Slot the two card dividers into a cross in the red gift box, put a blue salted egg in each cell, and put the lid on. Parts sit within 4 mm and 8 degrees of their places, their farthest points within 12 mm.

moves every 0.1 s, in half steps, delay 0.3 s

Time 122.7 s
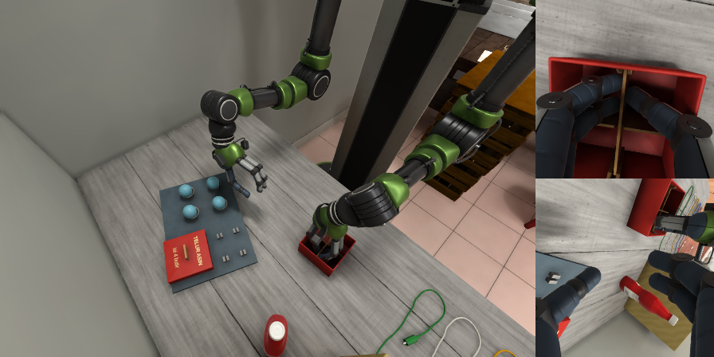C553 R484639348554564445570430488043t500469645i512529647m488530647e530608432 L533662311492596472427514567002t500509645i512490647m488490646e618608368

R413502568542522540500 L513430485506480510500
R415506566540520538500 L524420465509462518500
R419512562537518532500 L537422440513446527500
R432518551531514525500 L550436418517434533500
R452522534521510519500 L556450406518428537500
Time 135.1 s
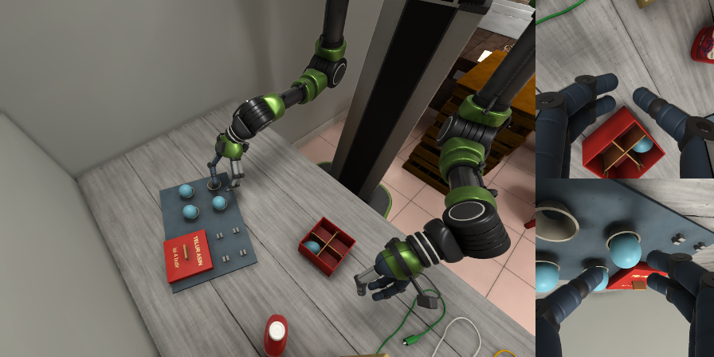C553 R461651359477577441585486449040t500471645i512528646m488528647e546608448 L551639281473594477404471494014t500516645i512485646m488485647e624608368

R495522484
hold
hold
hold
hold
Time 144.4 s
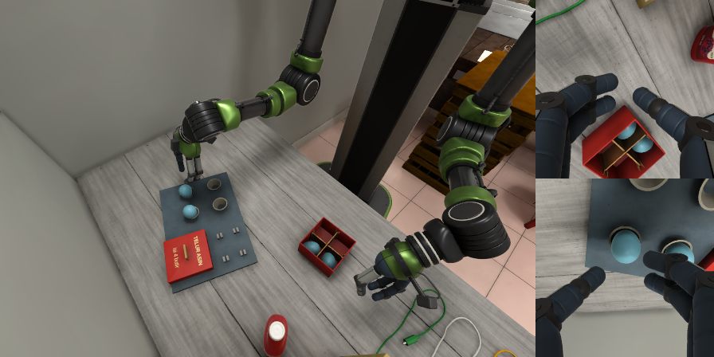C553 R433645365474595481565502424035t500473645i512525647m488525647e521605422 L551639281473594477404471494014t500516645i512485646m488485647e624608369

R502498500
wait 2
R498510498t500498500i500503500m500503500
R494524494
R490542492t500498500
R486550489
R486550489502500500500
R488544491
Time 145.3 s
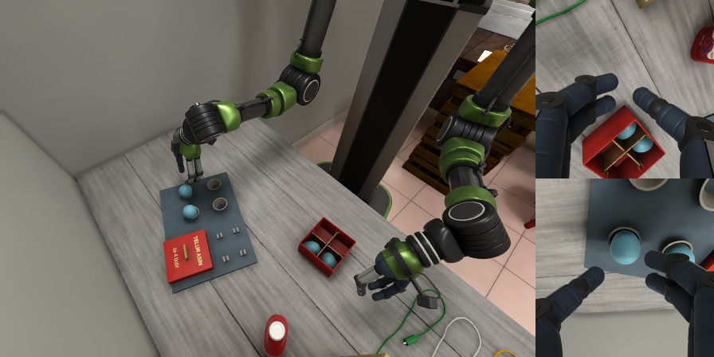C553 R433646365474595481565502424038t500472645i512527647m488527647e520605422 L551639281473594477404471494014t500516645i512485646m488485647e624608369

R490534494
R494528496
hold
hold
R500500500
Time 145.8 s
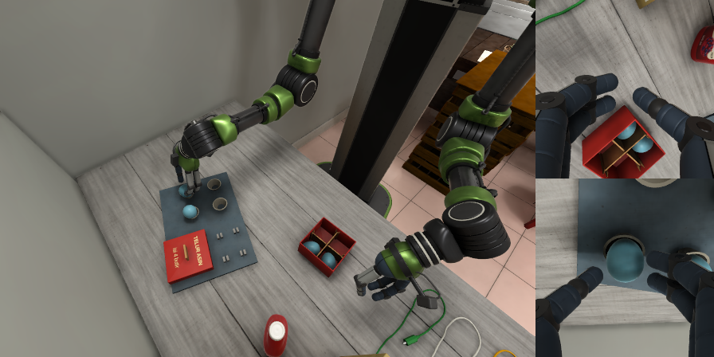C553 R430657362474595482565503424040t500471645i512528647m488528647e518604420 L551639281473594477404471494014t500516645i512485646m488485647e624608369

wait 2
Rt500504500i500496500m500495500
Rt500505500i500495500m500494500
Rt500505500i500495500
R502498502t500505500i500495500m500494500
Rt500499500i500495500m500494500
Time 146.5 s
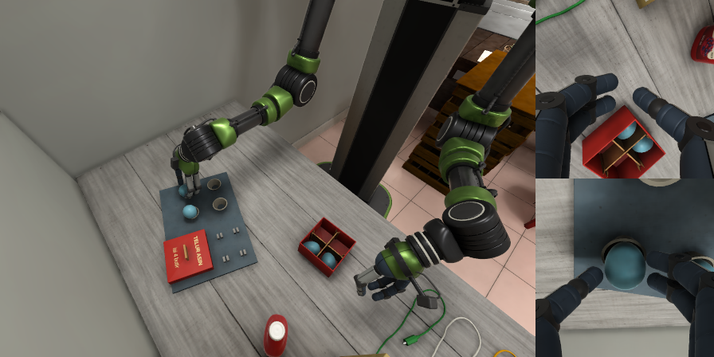C553 R430659362474595482565503424039t500472645i512527647m488528647e517604419 L551639281473594477404471494014t500516645i512485646m488485647e624608369

Rt500501499i500499499m500498499
Rt500505498i500497498m500497498
Rt500510497i500496498m500496498
R502496500t500510497i500494498m500494498
R502480500t500509498i500494499
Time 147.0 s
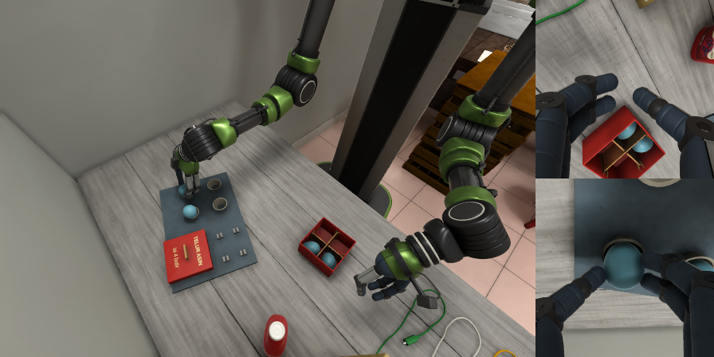C553 R430659362474595482565503424031t500474646i512522647m488521647e518604419 L551639281473594477404471494014t500516645i512485646m488485647e624608369

R506462498500498500500m500493498
R528444491502488498500
R557436480504476494500
R587440470508464490500
R608450463511458488500
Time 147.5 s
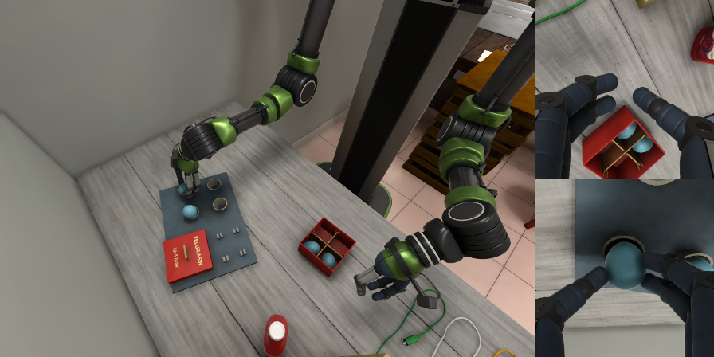C553 R430656362474595482565503424028t500477645i512522646m488522647e518604419 L551639281473594477404471494014t500516645i512485646m488485647e624608369

R618462457511452486500
R622470455511448484500
R622476455513446483500
R622480453513444483500
R622484453513444483500
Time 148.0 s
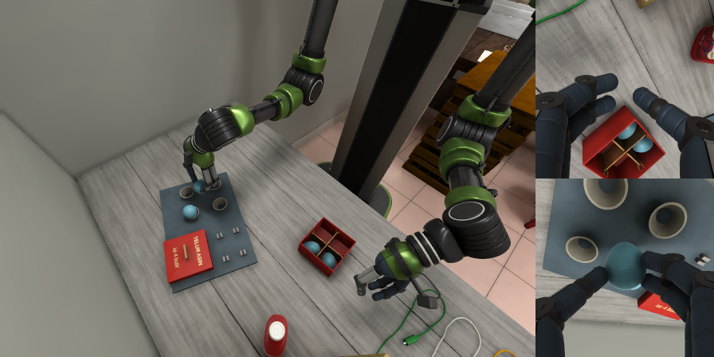C553 R448645356485597482582502443028t500477645i512522646m488522647e524606422 L551639281473594477404471494014t500516645i512485646m488485647e624608369

R622488455513442483500
R622490455513442483500
R622492455513442483500
R622494453513442483500
R622496453513442483500
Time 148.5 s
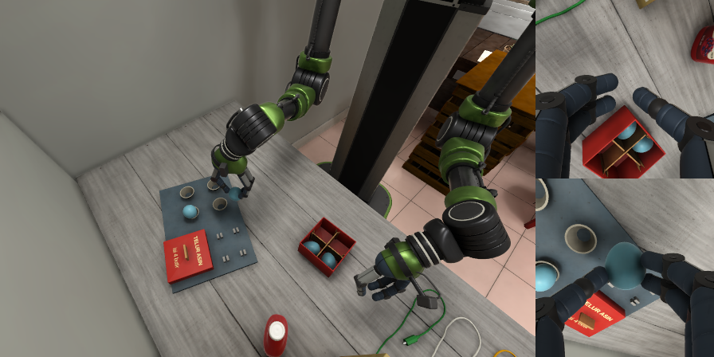C553 R475641346503599490598495481028t500477645i512522647m488522647e529607422 L551639281473594477404471494014t500516645i512485646m488485647e624608368

R622498453513442483500
R624500453513444483500
R624502453513448485500
R624504453511452484500
R618510455509456486500
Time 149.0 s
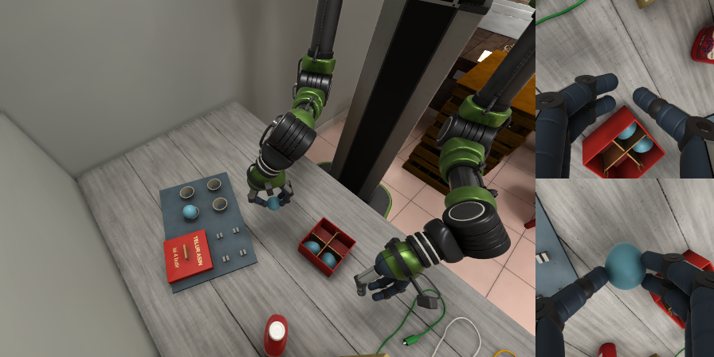C553 R502640336516599505596483524028t500477645i512522647m488522647e532606418 L551639281473594477404471494014t500516645i512485646m488485647e624608368

R608514461509462488500
R583518470506472490500
R557518480502482494500
R528514491500492496500
R512506499
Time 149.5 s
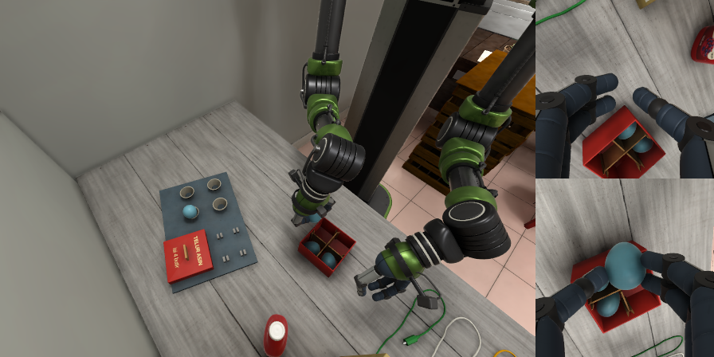C553 R528642327521595521579471554028t500477645i512522647m488522647e536604409 L551639281473594477404471494014t500516645i512485646m488485647e624608369

hold
hold
hold
hold
hold
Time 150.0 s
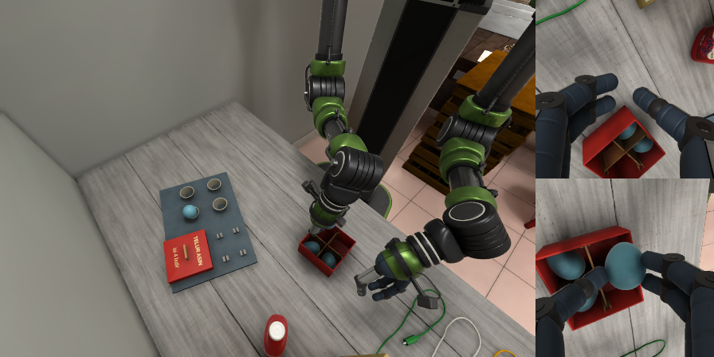C553 R536644325522594524574468559028t500477645i512522647m488522647e537603406 L551639281473594477404471494014t500516645i512485646m488485647e624608369

R498498502
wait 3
R498510504496502496500
R498522506494504490500
R498532506492504490500
R500534504494502492500
R500536504
R500536502
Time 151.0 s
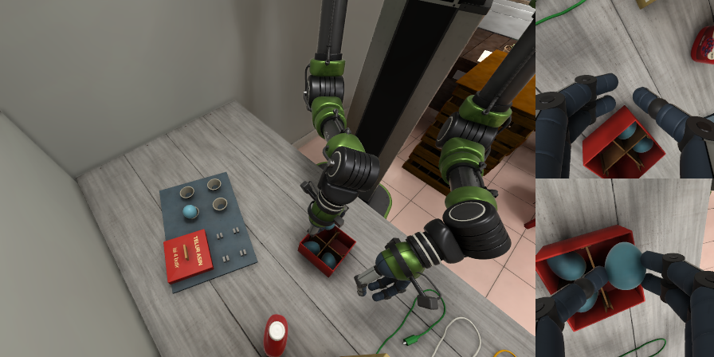C553 R536646325524594522574467559028t500477645i512522647m488522647e537603408 L551639280473594477404471494014t500516645i512485646m488485647e624608368

R500532502
R500524502
R500514502
hold
hold
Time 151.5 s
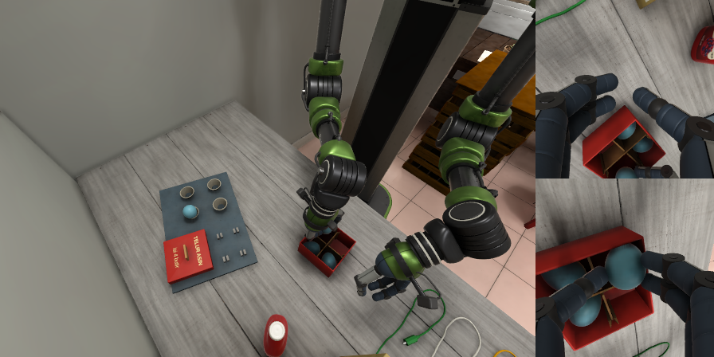C553 R536654325528594520573465559028t500477645i512522647m488522647e536604410 L551639281473594477404471494014t500516645i512485646m488485647e624608368

hold
Rt500505499i500495499m500495499
Rt500502500i500498500m500498500
Rt500499500i500501500m500501500
Rt500498500i500502500m500502500
Ri500502500
hold
R500496502m500502500
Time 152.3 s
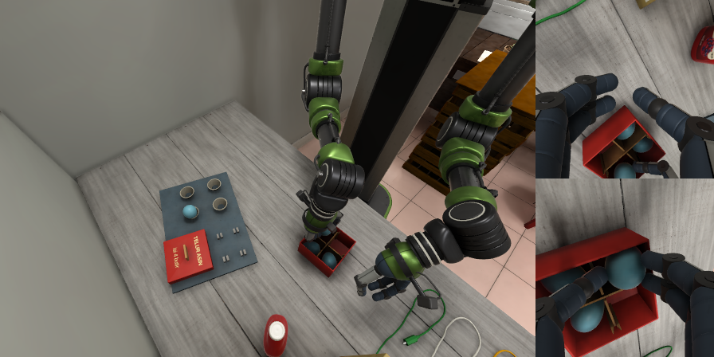C553 R536656325528594520573466559030t500476645i512523647m488523647e536604410 L551639281473594477404471494014t500516645i512485646m488485647e624608368

R500482502i500501500
R496464504500502500500t500499500
R475446511496506500500
R447438520490512500500
R414446534484520499500
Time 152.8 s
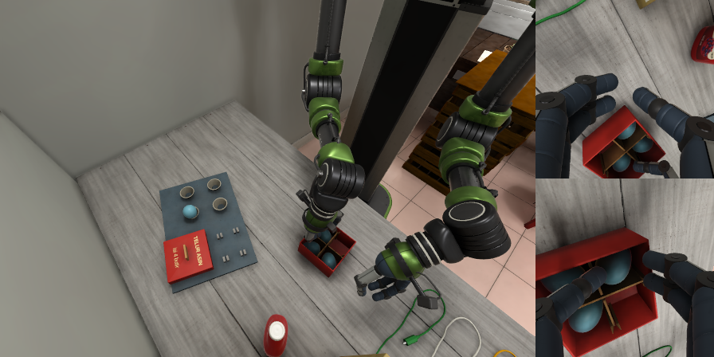C553 R535655325528594520573465559033t500474645i512525647m488525647e536604410 L551639281473594477404471494014t500516645i512485646m488485647e624608368

R390460543480524501500
R374474548478528501500
R370484550476530501500
R368490550474532501500
R370494550472534503500
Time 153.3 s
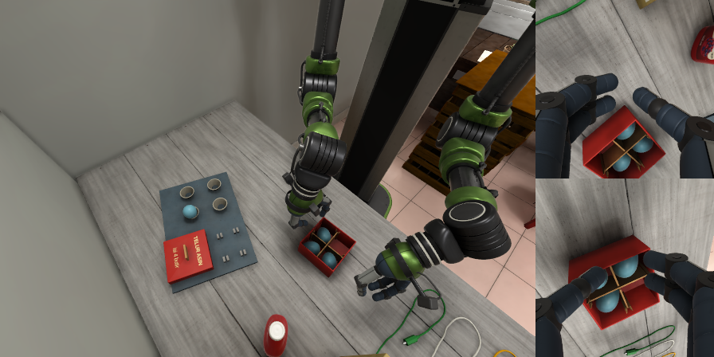C553 R523644329530595509579470554035t500474645i512525647m488526647e534606416 L551639281473594477404471494014t500516645i512485646m488485647e624608368

R370496548472536503500
R370500548470536503500
R368502548470536503500
R368504548470536503500
R370506546472534503500
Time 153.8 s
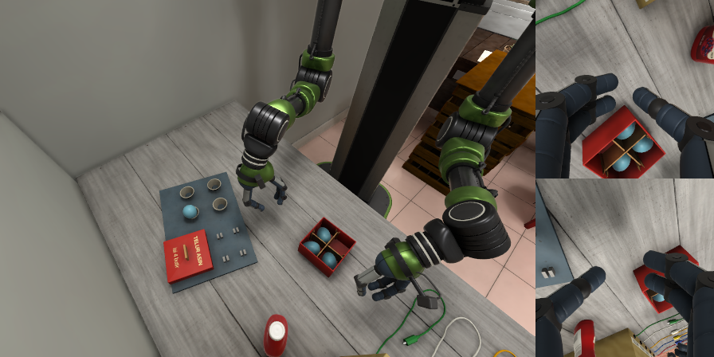C553 R494641338529594483590479538035t500473645i512525647m488526647e532608428 L551639281473594477404471494014t500516645i512485646m488485647e624608368

R370508546474534501500
R370512544474532501500
R370514542476532501500
R376518539478528503500
R384520533480524503500
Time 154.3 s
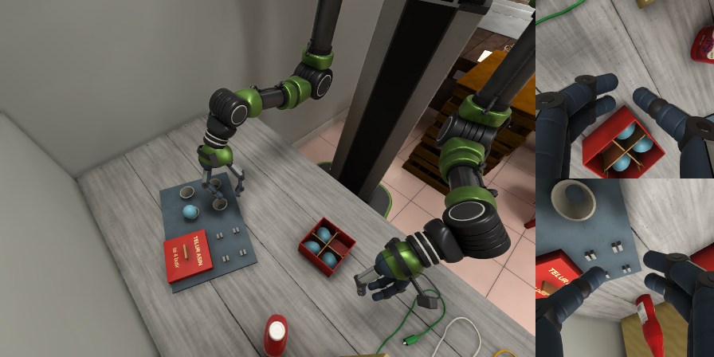C553 R465642347521588457597485518035t500473645i512525647m488526647e532608433 L551639281473594477404471494014t500516645i512485646m488485647e624608368

R411520522486518503500
R440520509490514502500
R470512503
R488506499
hold
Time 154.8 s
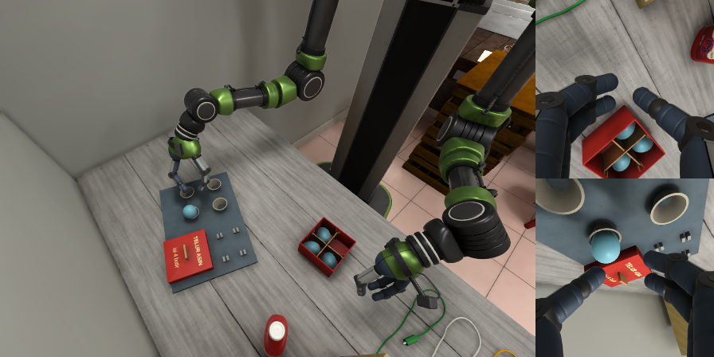C553 R438646354511579440599487500035t500473645i512525647m488526647e524607431 L551639281473594477404471494014t500516645i512485646m488485647e624608368

hold
hold
hold
hold
hold
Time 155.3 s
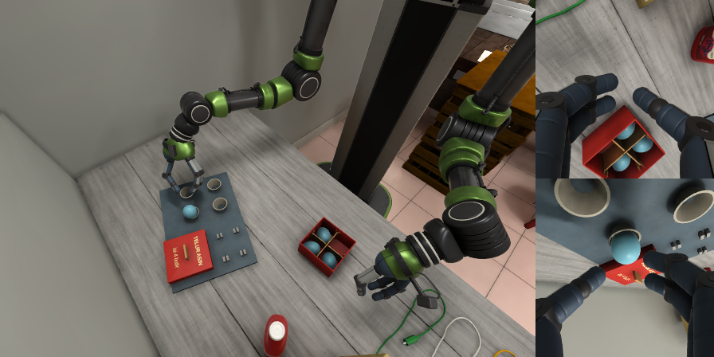C553 R434648354508578438599487497035t500473645i512525647m488526647e522607430 L551639281473594477404471494014t500516645i512485646m488485647e624608368

R504498500
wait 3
R502508492t500497500i500503500m500503500
R503518484
R503532472i500503500
R504540464
R504542464500498500500
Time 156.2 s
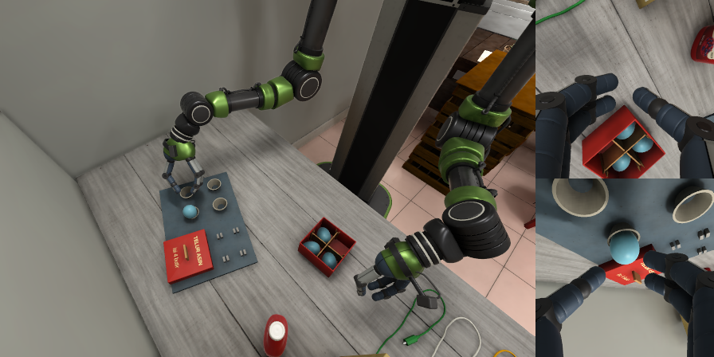C553 R434648354508578438599487497036t500473645i512526647m488526647e523607430 L551639281473594477404471494014t500516645i512485646m488485647e624608368

R503536470
R503528478
R505520482
R504512490
hold
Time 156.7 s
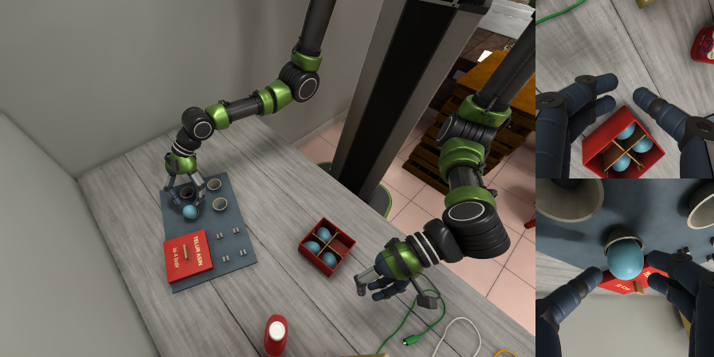C553 R435657347509578438599487498041t500471645i512528647m488528647e520606427 L551639281473594477404471494014t500516645i512485646m488485647e624608368

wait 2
Rt500504500i500495500m500495500
Rt500505500i500494500m500494500
hold
Rt500505500i500494500m500494500
Rt500500501i500494500m500499500
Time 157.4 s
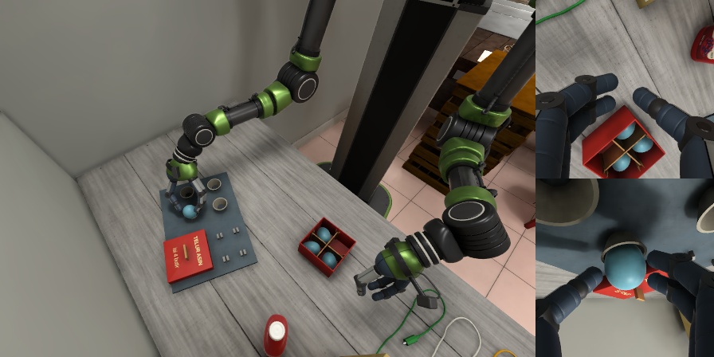C553 R435659344509578438599487498040t500471645i512528647m488528647e520606426 L551639281473594477404471494014t500516645i512485646m488485647e624608369

Rt500501499i500498499m500498499
Rt500505498i500497498m500495498
Rt500509497i500495498m500493498
R500496500t500507499i500496499m500495499
R502480500t500506499
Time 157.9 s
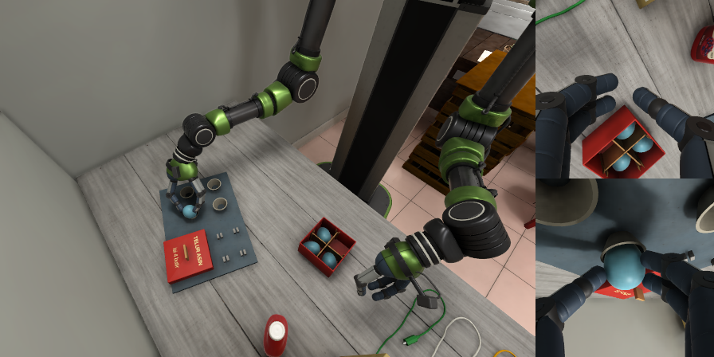C553 R435659344509578438599487498031t500475646i512522647m488523647e520606427 L551639281473594477404471494014t500516645i512485646m488485647e624608368

R508462500500498502500i500495499
R532444491502490504500m500494498
R563434483504480508500
R595438474506470510500t500506498
R613448469505464512500i500494498
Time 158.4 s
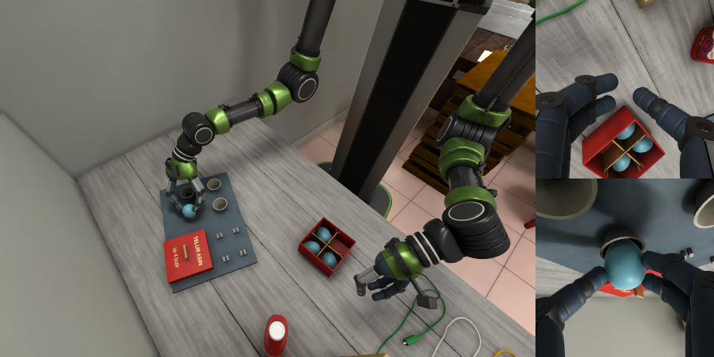C553 R436657344509578438599487498029t500476645i512523647m488523647e520606427 L551639281473594477404471494014t500516645i512485646m488485647e624608368

R626462466507460512500t500507497m500494498
R628470464507458512500t500508498i500493498m500493498
R628476464507458512500i500494498
R626480466507456512500
R624484465507456514500
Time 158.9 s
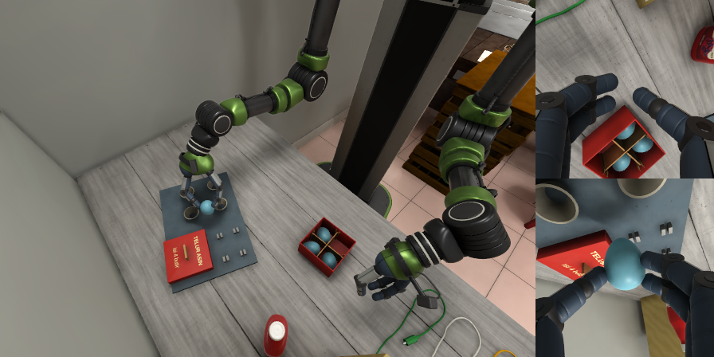C553 R455645339515581444598495518029t500476645i512522646m488522647e529608431 L551639281473594477404471494014t500516645i512485646m488485647e624608369

R622486465507456514500
R620488465507456514500
R622490467507456512500
R622492467507454512500
R624494465507454512500
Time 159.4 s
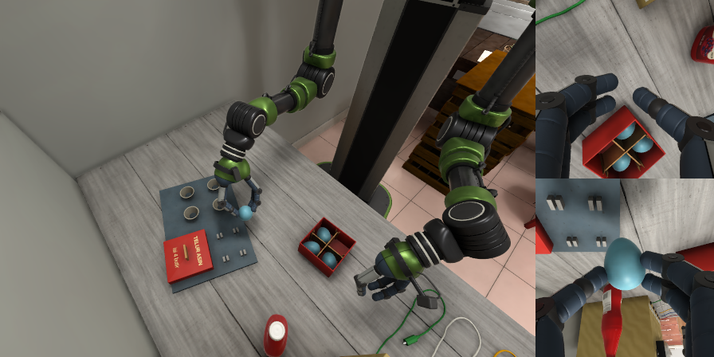C553 R482641332522587455587503549029t500476645i512522646m488522647e535608435 L551639281473594477404471494014t500516645i512485646m488485647e624608368

R626496464507456514500
R630498464507456514500
R632502464507458512500
R632504464507460512500
R626508466508464510500
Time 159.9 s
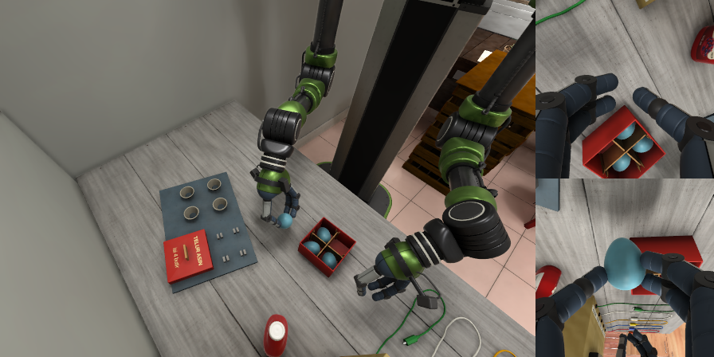C553 R509640325525592469566507575029t500476645i512522646m488522647e536608435 L551639281473594477404471494014t500516645i512485646m488485647e624608368

R615512469506470508500
R589514476504476506500
R561518485502484504500
R532512493
R514506499
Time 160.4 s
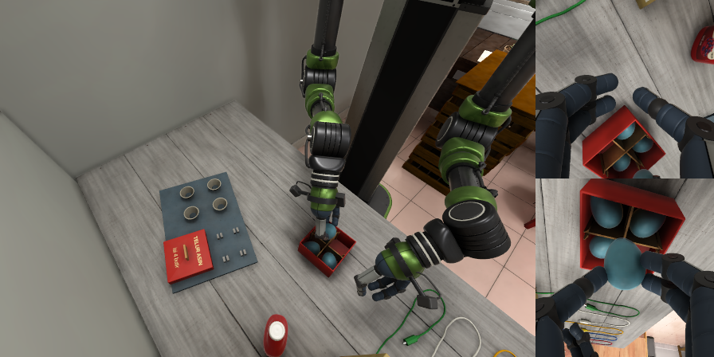C553 R537642318523596481541508591029t500476645i512522646m488522647e537608428 L551639281473594477404471494014t500516645i512485646m488485647e624608368

hold
hold
hold
hold
hold
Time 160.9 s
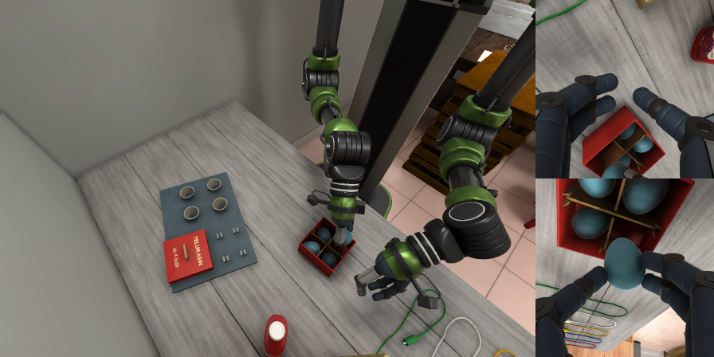C553 R545644316522596484534508594029t500476645i512522646m488522646e538608426 L551639281473594477404471494014t500516645i512485646m488485647e624608368

R498500504
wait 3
R500502502498498494500
R498508502497496486500
R496518502495496484500
R498524502495498486500
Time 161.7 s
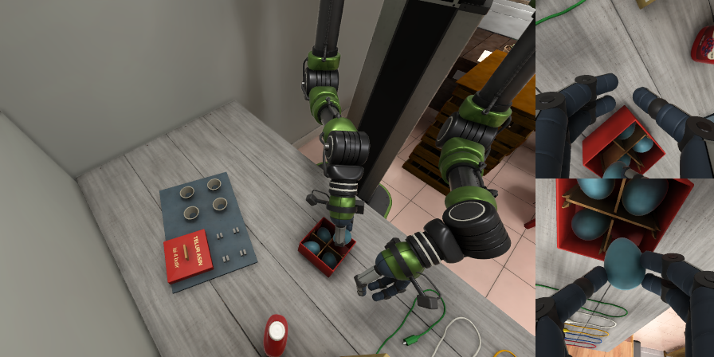C553 R545645316523596484534508594029t500476645i512522646m488522647e537608426 L551639281473594477404471494014t500516645i512485646m488485647e624608368

R500530502
R502534502498500496500
R500532502
R500528502
R500518502
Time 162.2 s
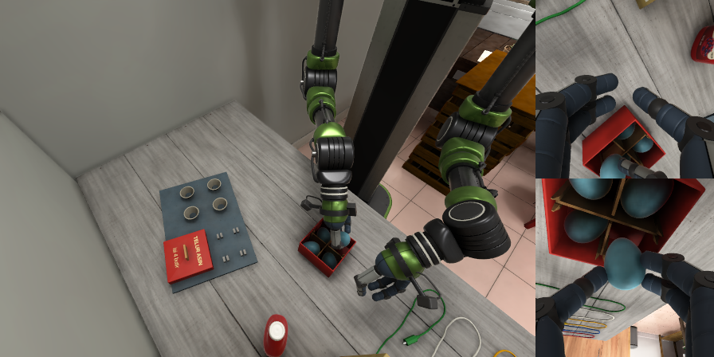C553 R545649316532593482533507594029t500476645i512522646m488522646e537608428 L551639281473594477404471494014t500516645i512485646m488485647e624608368

hold
hold
hold
Rt500506498i500495499m500495499 Lt500497500i500504500m500504500
Rt500502500i500498500m500498500 Lt500496500i500505500m500505500
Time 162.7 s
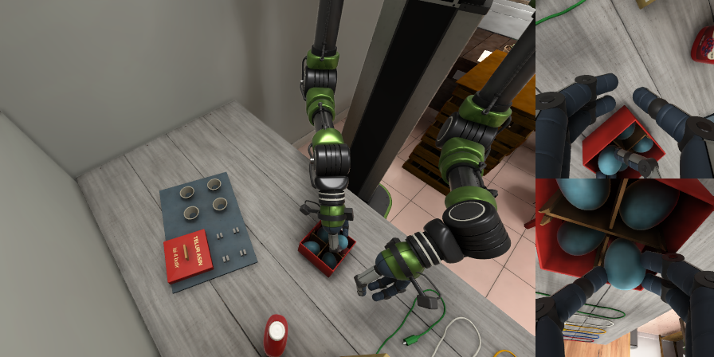C553 R544654316532593482533507594029t500476645i512522646m488522646e537608429 L551639281473594477404471494014t500516645i512485646m488485647e624608368

R500498502t500499500i500501500m500501500 Lm500505500
Rt500498500i500502500m500502500 Lt500496500i500505500m500505500
Rt500498500 Lt500496500i500505500m500505500
Lt500496500i500505500m500506500
R500496502i500502500m500501500 Lt500496501i500504500
R500482502 Lt500496501
R498466502m500501500 L500500504t500498499i500503499m500503499
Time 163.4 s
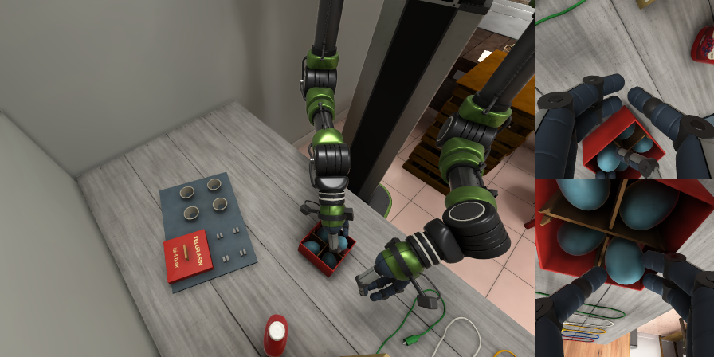C553 R544654316532593482533507594033t500474645i512524647m488524647e537608429 L551639281473594477404471494002t500511645i512492647m488491647e624608368

R480448501500504500500 L499502520498504494500t500495497i500505498m500505498
R456440502502510500500 L496504542497512486500t500496498i500504499m500504499
R422444501504516498500 L493506574491522472500t500495498i500504498m500504498
R396456501504522498500 L492510600488532457500t500498499i500502499m500502499
R378470501506524498500 L491514618484540445500t500498499m500501499
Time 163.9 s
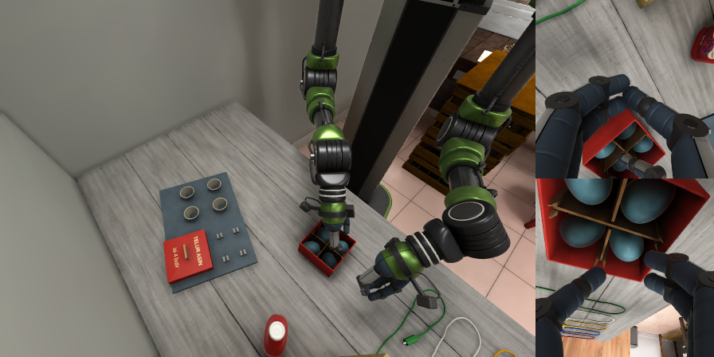C553 R544650316532593482533507594035t500474645i512526647m488525647e537608429 L551639281474594477404472494000t500506645i512496646m488496646e624608369

R372480502506528498500 L491514624485544439500m500501499
R370486500506530498500 L491514622485544441500
R372488500506532498500 L491514616486540447500
R372490500506532498500 L494512594490530460500
R372494500508532498500 L495508570493520474500
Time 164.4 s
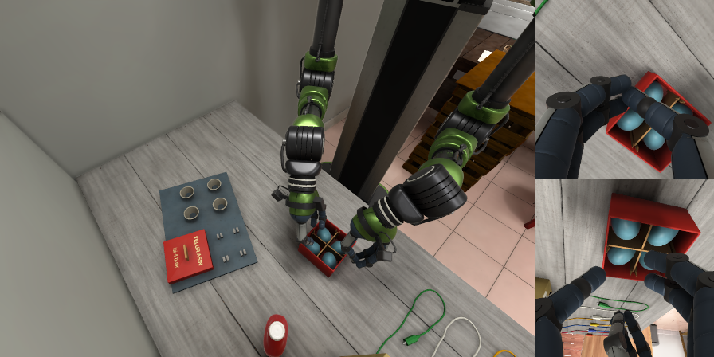C553 R522641315530593480548503588035t500474645i512526647m488526647e534607424 L549642301498596472402504519000t500506645i512497646m488497646e626608374

R370496500508532498500 L498504540497510486500
R372500500508532498500
R372500500506534500500
R372502500506534500500
R372504500506532500500
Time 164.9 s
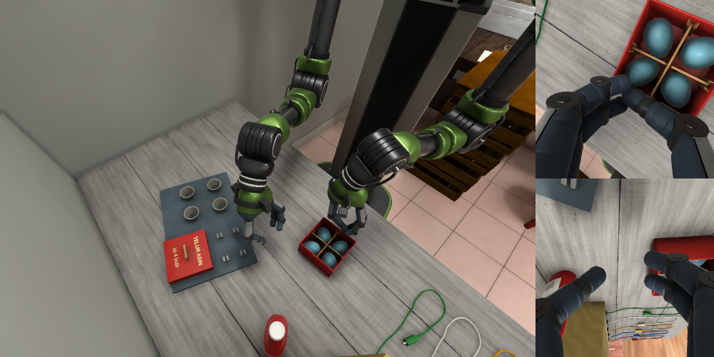C553 R494639315528594478567498574035t500474645i512526647m488526647e527605416 L548644320519591463413533537000t500506645i512497646m488497646e626608375

R372506502506530498500
R372508500506530498500
R372510500506528498500
R380514501506526500500
R392518501504522500500
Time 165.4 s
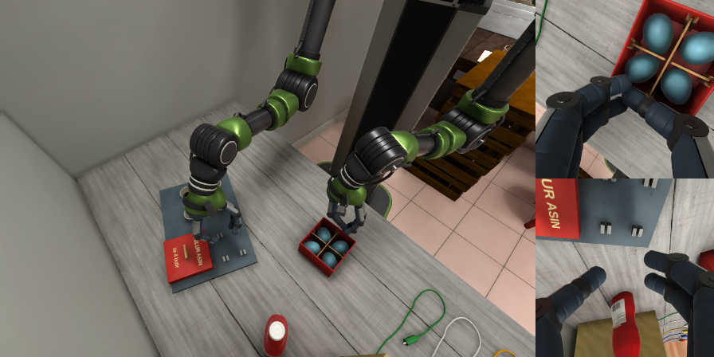C553 R465640314524594476583493555035t500474645i512526647m488526647e516600407 L548644320519591463414534538000t500506645i512497646m488497646e626608375

R418520502504516502500
R446520502502510500500
R474514501
hold
hold
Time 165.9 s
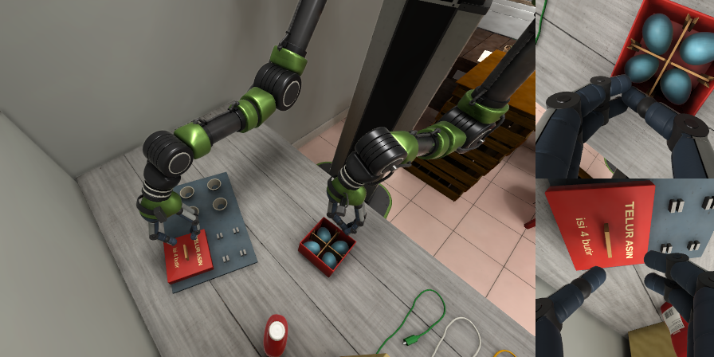C553 R440644314521595476591490539035t500474645i512526647m488526647e502592398 L548644320519591463414534538000t500506645i512497646m488497646e626608375

hold
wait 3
R504498500
hold
hold
hold
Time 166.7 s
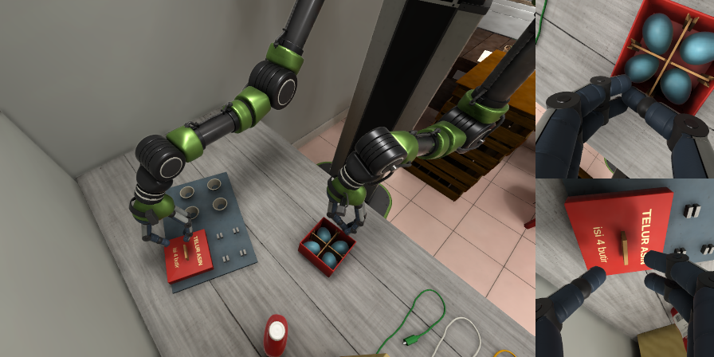C553 R436646313520595476592490537035t500474645i512526647m488526647e500590397 L548644320519591463414534537000t500506645i512497646m488497646e626608375

L488504497506498504500
L474510493512494507500
L456516488520490511500
L447522486525486515500
L443522483527484519500
L443524483529482521500
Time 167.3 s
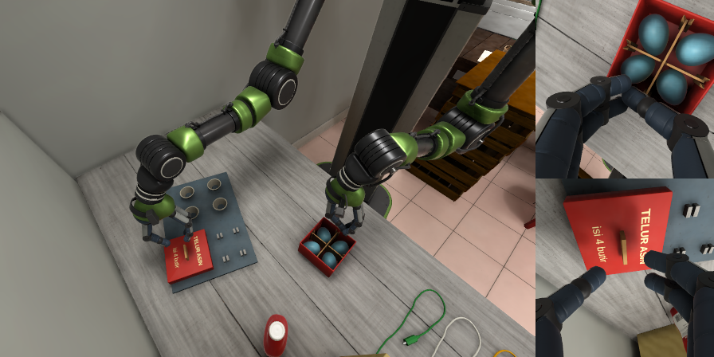C553 R437646313520595476592490537035t500474645i512526647m488526647e500590397 L546645320518592466413531537000t500506645i512497646m488497646e625608374

L445526484529482521500
L447530484529482519500
L453532486525486517500
L462534488519490513500
L478532495512494509500
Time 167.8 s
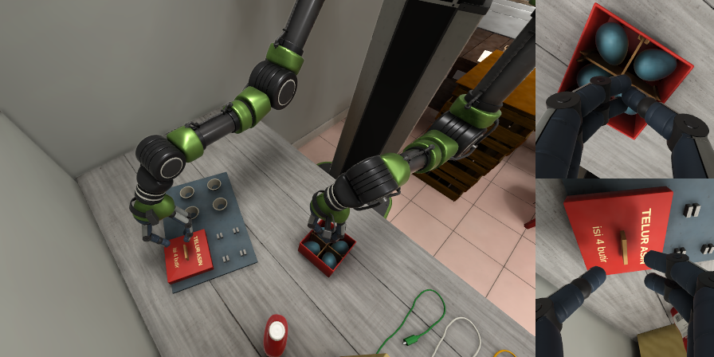C553 R436646313520595476592490537035t500474645i512526647m488526647e500590397 L534651317509599487406512531000t500506645i512497646m488497646e616607367

L492528498
L500518502
L504508502500498502500
L506504502500486500500
L510502504500472500500
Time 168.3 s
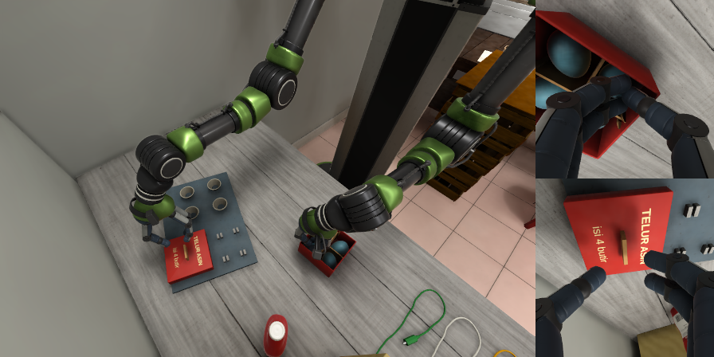C553 R436646313520595476592490537035t500474645i512526647m488526647e500590397 L526658315500600501403500524000t500506645i512497646m488497646e611606363

L512502505500462498500
L512500507500460500500
L510500504500472500500
L506498504i500501500m500502500
L504486502
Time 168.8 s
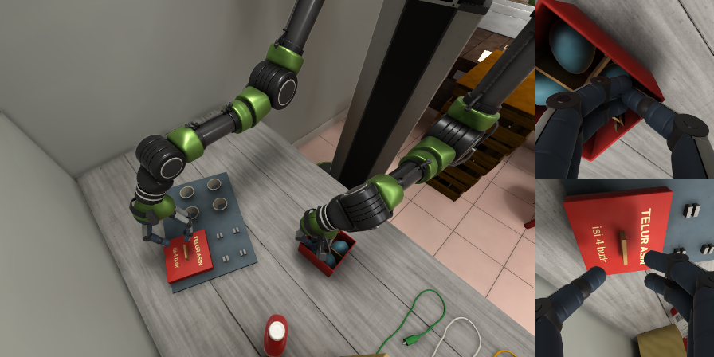C553 R437646313520595476592490537035t500474645i512526647m488526647e500590397 L527659315500600501401500511000t500506645i512497646m488497646e614607365

L508472500498502498500
L528468499498510494500
L554472498500520490500
L574486499503530486500
L578498497503534484500
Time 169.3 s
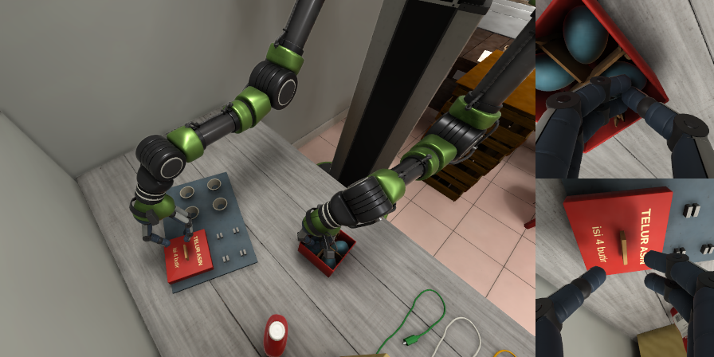C553 R437646313520595476592490537035t500474645i512526647m488526647e500590397 L528657315500600501400500499000t500506645i512497646m488497646e615607366

L566512499503530486500
L550520498503522488500
L530526499500512494500
L516526501
L506518502
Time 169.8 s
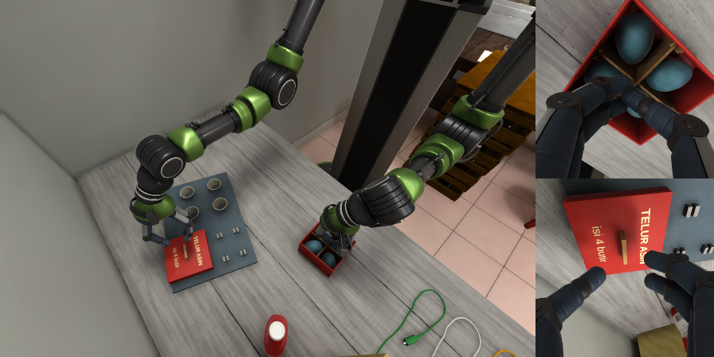C553 R437646313520595476592490537035t500474645i512526647m488526647e500590397 L541654315509600501402509519000t500506645i512497646m488497646e619608368

L502508502500502500500
L502504502500508500500
L502502506500516500500
L502502508500522500500
L502502510500522500500
